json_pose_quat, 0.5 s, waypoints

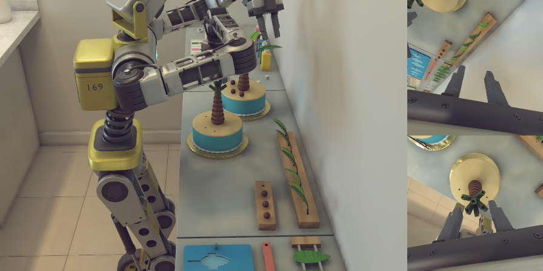R 312 119 266, 1 0 -100, 65 -76 0, 49. L 493 153 394, 16 -45 -88, 94 34 0, 37. Base. Camera 135 -1393 1001, 7 84 -54, 100 -9 -1
{"right": {"position": [0.312, 0.119, 0.266], "rotation": [0.000, 0.938, 0.346, 0.005], "gripper": 0.049}, "left": {"position": [0.493, 0.153, 0.394], "rotation": [0.202, 0.558, 0.793, -0.140], "gripper": 0.037}, "base": [0.000, 0.000, 0.000]}

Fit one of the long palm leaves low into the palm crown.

{"right": {"position": [0.347, 0.055, 0.286], "rotation": [-0.003, 0.881, 0.474, 0.002], "gripper": 0.013}, "left": {"rotation": [0.201, 0.560, 0.792, -0.137]}}
